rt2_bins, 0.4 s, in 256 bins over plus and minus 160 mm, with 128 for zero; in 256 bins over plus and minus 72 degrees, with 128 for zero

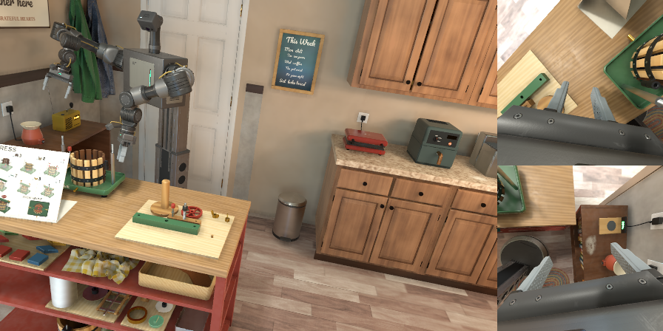R 446 -339 387, 33 -7 -94, 61 -75 27, 110. L 492 340 237, 31 6 -95, -40 -90 -18, 42. Base. Camera 1378 1687 908, -75 -54 -38, -62 78 13

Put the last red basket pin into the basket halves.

0 128 128 128 128 128 128 0 109 216 114 129 127 153 157 128 128 128
